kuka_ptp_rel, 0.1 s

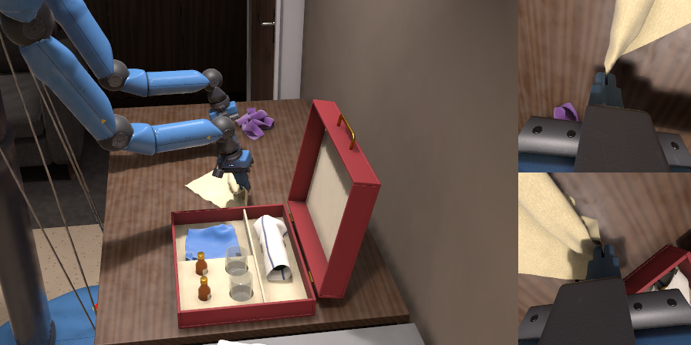R joints -21 21 63 -1 -65 -43, 596 -25 72, 31 10 -95, 86 -45 23, 2. L joints 10 17 69 10 -70 -105, 598 271 71, 31 -11 -94, -95 4 -31, 1. Torso joints 813. Base. Camera 359 -1693 1172, 14 84 -53, 99 -16 1

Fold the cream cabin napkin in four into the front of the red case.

R: PTP_REL {A1 0.02, A2 0.03, A3 0.05, A4 0.03, A5 -0.11, A6 0.00}
R: GRIP(29.8)
L: GRIP(0.0)
